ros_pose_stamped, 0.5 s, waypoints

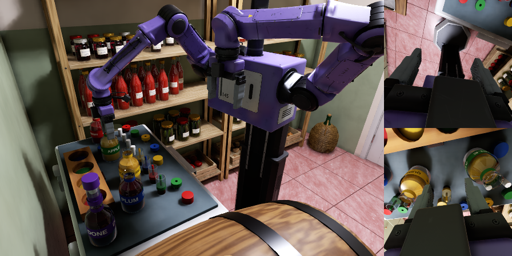R 546 -289 1041, 0 0 -100, -16 -99 0, 60. L 321 101 1238, 0 0 -100, 0 -100 0, 94. Base. Camera 869 583 1522, -58 -67 -47, -75 66 0
right_pose: {position: {x: 0.5461, y: -0.2892, z: 1.0408}, orientation: {x: -0.997, y: 0.082, z: 0.001, w: 0.000}}
right_gripper: {position: 0.0600}
left_pose: {position: {x: 0.3208, y: 0.1014, z: 1.2381}, orientation: {x: -1.000, y: 0.000, z: 0.000, w: 0.000}}
left_gripper: {position: 0.0940}
base: {forward: 0.0000, left: 0.0000, turn_left: 0.000}

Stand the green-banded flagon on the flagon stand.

right_pose: {position: {x: 0.5206, y: -0.3654, z: 1.0458}, orientation: {x: -0.997, y: 0.082, z: 0.001, w: 0.000}}
left_pose: {position: {x: 0.3212, y: 0.1022, z: 1.2379}, orientation: {x: -1.000, y: 0.000, z: 0.000, w: 0.000}}
